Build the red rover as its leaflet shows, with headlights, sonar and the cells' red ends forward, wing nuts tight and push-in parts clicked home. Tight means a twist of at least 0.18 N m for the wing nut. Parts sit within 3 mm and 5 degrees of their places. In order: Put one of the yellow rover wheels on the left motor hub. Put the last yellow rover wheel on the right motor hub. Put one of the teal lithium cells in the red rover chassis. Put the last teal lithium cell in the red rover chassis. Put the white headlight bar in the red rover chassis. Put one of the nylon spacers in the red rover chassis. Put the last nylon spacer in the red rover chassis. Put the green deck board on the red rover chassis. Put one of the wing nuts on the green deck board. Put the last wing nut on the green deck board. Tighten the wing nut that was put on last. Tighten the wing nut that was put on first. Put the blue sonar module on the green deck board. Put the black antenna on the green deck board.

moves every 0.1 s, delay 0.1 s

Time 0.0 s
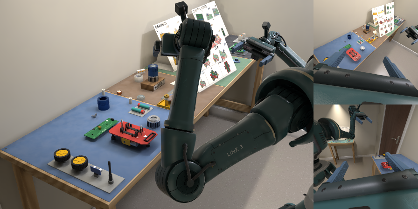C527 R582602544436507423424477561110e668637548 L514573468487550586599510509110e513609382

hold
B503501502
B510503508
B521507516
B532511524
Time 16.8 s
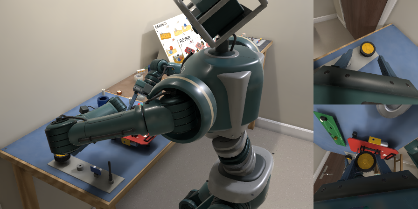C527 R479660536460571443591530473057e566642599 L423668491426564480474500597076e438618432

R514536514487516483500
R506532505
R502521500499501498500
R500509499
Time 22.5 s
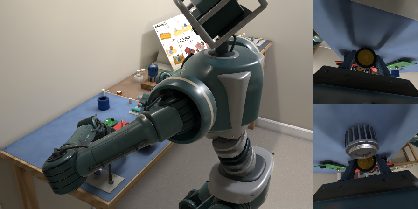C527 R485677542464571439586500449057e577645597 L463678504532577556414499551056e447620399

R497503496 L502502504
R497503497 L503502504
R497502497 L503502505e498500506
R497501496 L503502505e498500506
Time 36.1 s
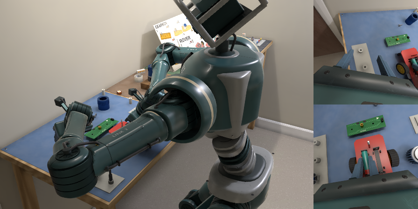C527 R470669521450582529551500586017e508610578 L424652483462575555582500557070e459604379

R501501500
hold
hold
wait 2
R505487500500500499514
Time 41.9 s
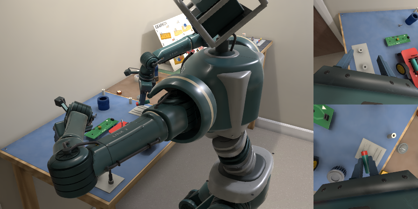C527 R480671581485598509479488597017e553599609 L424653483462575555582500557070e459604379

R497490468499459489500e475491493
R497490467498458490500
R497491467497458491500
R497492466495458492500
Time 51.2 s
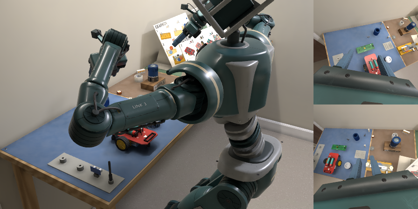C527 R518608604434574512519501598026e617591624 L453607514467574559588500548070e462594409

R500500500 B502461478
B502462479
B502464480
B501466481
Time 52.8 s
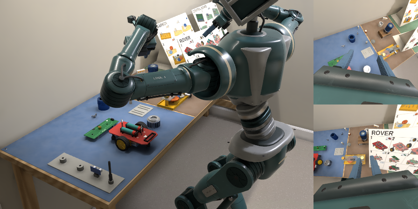C527 R555608640437574522533500594026e658591647 L477607562477574563594500534070e472594458

B512474483
B513470481
B514466479
B516464478
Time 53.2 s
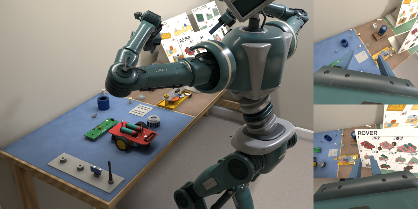C527 R565608653438574525538500593026e667591654 L483608579480574564595500530070e473594474

B517462476
B517461476
B517462476
B516462476
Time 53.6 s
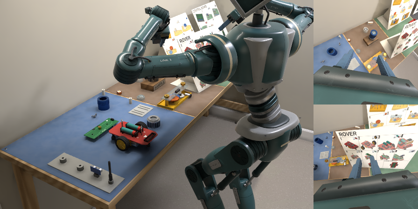C527 R580608671440574529544501590026e681591664 L493608602484574565597500523070e475594497

B516464477
B515466478
B514470480
B512473483
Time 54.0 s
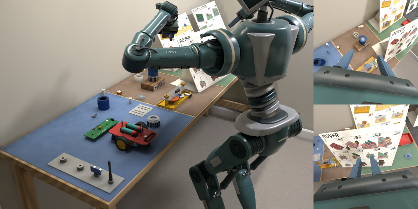C527 R595608686442574533550501587026e696591673 L504607623489574566599500517070e479594521

B510477486
B508482489
B505487492
B503493495
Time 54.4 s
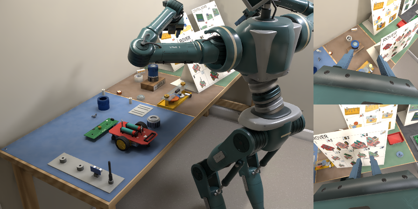C527 R604608695443574535553501585026e706591678 L511607635491574566599501513070e483594535

hold
hold
hold
hold
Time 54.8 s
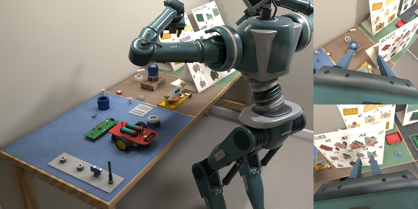C527 R605608696443574536554501584026e708591679 L512607637491574567599500512070e484594538

hold
L491496514499505505500
L482492530497511512500
L474497545495519520500
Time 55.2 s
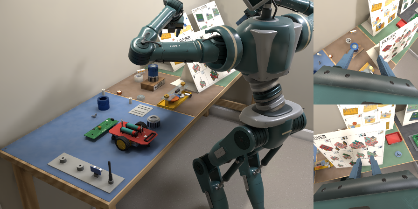C527 R606607696443574536554500584026e708591679 L510606640491574566600505508070e483594540

L471506552493526528500
L470515553492530532500
L471521552491532532500e500497543
L472526549491533531500
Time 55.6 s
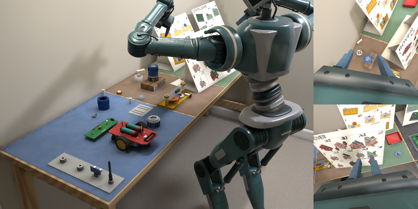C527 R606608696443574536554500584026e708591679 L498609661486578561586540469070e480593559

L473529547490533532500
L474533544489533531500
L476535543488534530500
L477538541488534529500
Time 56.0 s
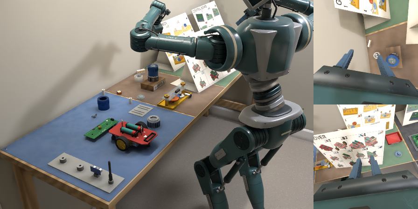C527 R606608696443574536554500584026e708591679 L486622680480580556539559429070e481594575

L478540540487535529500
L479542536486535528500
L481545534485535528500
L484547529485534527500
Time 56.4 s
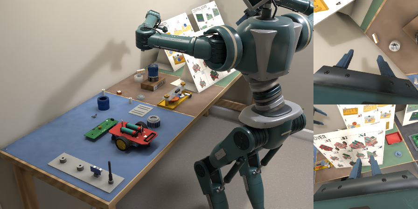C527 R606608696443574536554500584026e708591679 L477639696474583550476545414070e485597591

L487550525484534526500
L491553516485533523500
L496552507486529520500
L501543497491518513500
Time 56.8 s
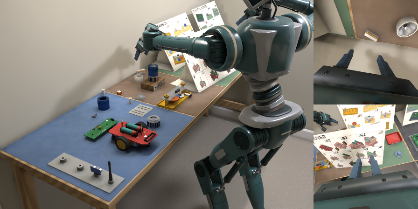C527 R606608696443574536554500584026e708591679 L472660704469584544428510431070e492603604

L505530492497507505500
L504516492
L502506496
L501500499500500500500
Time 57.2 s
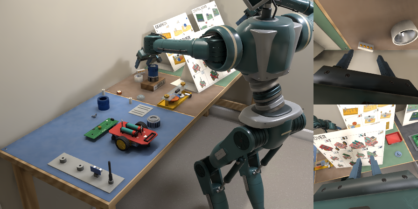C527 R605608696443574536554500584026e708591679 L473671702467584543421500439070e493608605

L500500500
hold
hold
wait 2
L498507503500503500500
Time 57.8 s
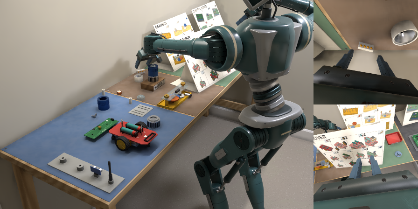C527 R606608696443574536554501584026e708591679 L474671702467584543421500439070e492608604

L496514506500505500500
L495519508500505500500
L495518509
L495515507500501500500
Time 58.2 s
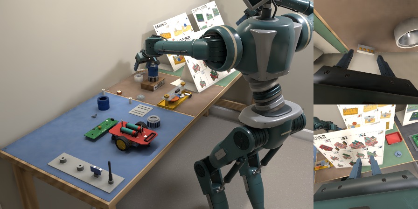C527 R605608696443574536554501584026e708591679 L472676705469584545417500444070e494611606

L496512506
L497507503
hold
hold
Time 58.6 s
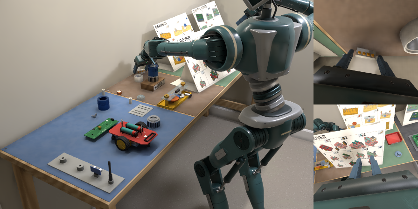C527 R606608696443574536554501584026e708591679 L470681707470584545417500444070e497614610

hold
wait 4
L500500500500500500473
hold
hold
